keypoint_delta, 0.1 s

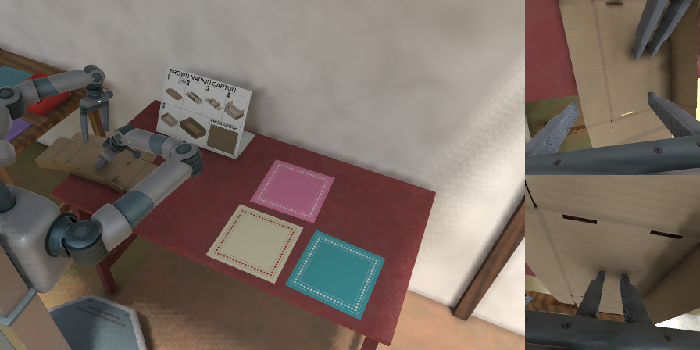R -658 1339 1412, -60 77 22, -34 0 -94, 29. L -701 1288 1544, -11 95 -31, -34 -32 -88, 126. Base. Camera 2158, 1 70 71, 100 -2 0

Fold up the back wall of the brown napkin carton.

R496513501500503494503503502 L499548498497497498496501497 B500500500
